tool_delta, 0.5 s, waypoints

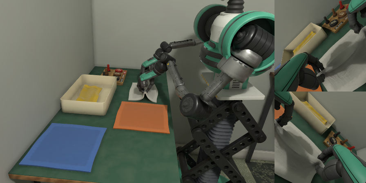R 86 498 1233, 0 100 1, -100 0 -8, 3, tips 16 41 122, 23 59 125, 6 58 125, -10 43 56, -22 41 51. L 69 499 1042, 0 100 0, 97 0 -25, 4, tips 16 -41 122, 24 -60 125, 7 -60 125, -10 -43 56, -22 -41 51. Base. Camera 557, 2 44 90, 100 -4 0

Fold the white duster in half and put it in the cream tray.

R501509455499500500497t500510496i499493497m500493497r500500500l500500500 L498491455500500500496t501490496i498508497m500506497r500500500l501501501 B500500500
